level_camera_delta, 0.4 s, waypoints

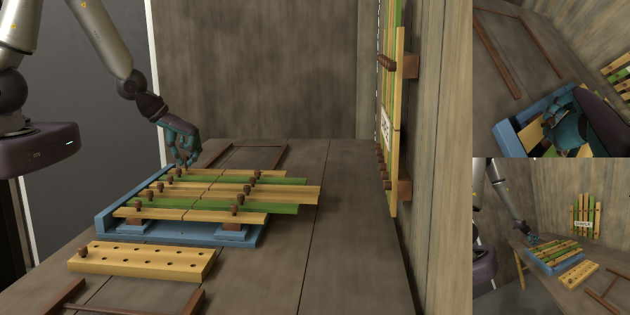R -149 292 1093, 0 100 0, 97 0 24, 5, tips 14 36 123, 24 58 125, 6 55 125, -10 43 56, -22 42 51. Base. Camera 362, -1 26 97, 100 5 0

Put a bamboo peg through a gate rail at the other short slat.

R500509500500500500495t502506499i499495498m500497499r500501500l500500500
